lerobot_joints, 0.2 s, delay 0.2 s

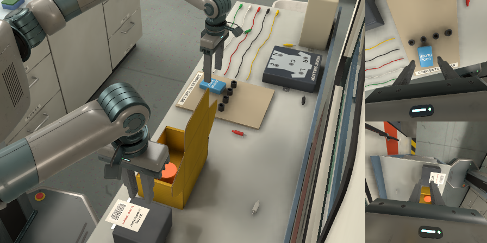R joints 118 42 -99 87 -67 97 -36, 633 -268 246, 2 8 -100, -99 14 0, 26. L joints 112 51 -114 84 104 -84 15, 662 411 81, 0 0 -100, -25 -97 0, 76. Torso joints 636. Base. Camera 849 -760 956, -18 71 -69, 97 24 0
{"right_j1.pos": 118.4, "right_j2.pos": 42.0, "right_j3.pos": -98.8, "right_j4.pos": 87.0, "right_j5.pos": -66.9, "right_j6.pos": 97.1, "right_j7.pos": -36.4, "right_grip.pos": 20, "left_j1.pos": 111.6, "left_j2.pos": 50.6, "left_j3.pos": -114.2, "left_j4.pos": 84.1, "left_j5.pos": 104.2, "left_j6.pos": -84.1, "left_j7.pos": 15.3, "left_grip.pos": 59, "t1.pos": 636.5, "forward.pos": 0.0, "left.pos": 0.0, "turn_left.pos": 0.0}

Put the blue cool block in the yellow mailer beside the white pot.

{"right_j1.pos": 118.4, "right_j2.pos": 42.0, "right_j3.pos": -98.8, "right_j4.pos": 87.0, "right_j5.pos": -66.9, "right_j6.pos": 97.1, "right_j7.pos": -36.4, "right_grip.pos": 20, "left_j1.pos": 107.7, "left_j2.pos": 50.7, "left_j3.pos": -114.3, "left_j4.pos": 84.3, "left_j5.pos": 102.2, "left_j6.pos": -80.6, "left_j7.pos": 15.6, "left_grip.pos": 59, "t1.pos": 636.5, "forward.pos": 0.0, "left.pos": 0.1, "turn_left.pos": 0.0}
